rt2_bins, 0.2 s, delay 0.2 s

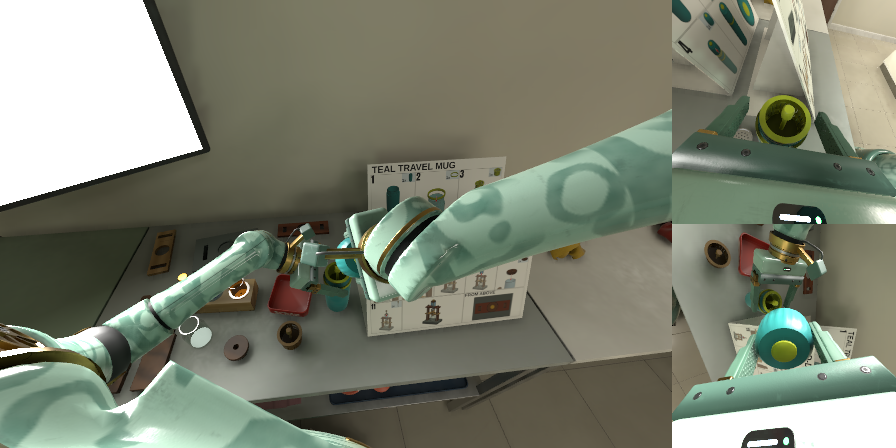R 367 93 323, 46 37 -81, 62 52 59, 68. L 437 147 142, 37 -77 -53, -91 -41 -3, 92. Base. Head 22 46. Camera 113 30 669, 65 26 -72, 37 -93 0

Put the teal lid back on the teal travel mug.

0 128 128 128 128 128 128 126 129 127 115 111 121 146 42 128 128 128 128 128
